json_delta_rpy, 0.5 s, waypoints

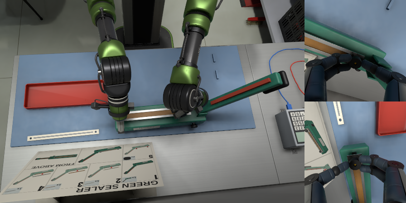R 660 -145 951, 0 0 -100, -100 3 0, 20, tips 0 -21 130, 12 16 131, -12 16 131. L 656 90 950, 0 -1 -100, -33 95 -1, 20, tips 0 21 130, 12 -16 130, -12 -16 130. Base. Camera 876 -108 1756, -31 9 -95, 9 99 6

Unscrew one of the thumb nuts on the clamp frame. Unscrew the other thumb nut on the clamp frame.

{"right": {"position": {"x": -0.2, "y": -0.1, "z": -0.4}, "rotation": {"roll": -0.3, "pitch": 0.3, "yaw": -46.4}, "grip": 0.24, "thumb": {"thumb_x": 0.0, "thumb_y": -3.0, "thumb_z": -0.4}, "index": {"index_x": 0.0, "index_y": 8.1, "index_z": -0.2}, "middle": {"middle_x": 0.0, "middle_y": 8.1, "middle_z": -0.2}}, "left": {"position": {"x": -0.9, "y": 0.0, "z": -0.3}, "rotation": {"roll": 0.2, "pitch": -0.2, "yaw": -46.5}, "grip": 0.24, "thumb": {"thumb_x": 0.0, "thumb_y": 3.5, "thumb_z": -0.9}, "index": {"index_x": 0.0, "index_y": -6.5, "index_z": 0.0}, "middle": {"middle_x": 0.0, "middle_y": -6.8, "middle_z": 0.0}}, "base": {"forward": 0.1, "left": 0.0, "turn_left": 0.0}}
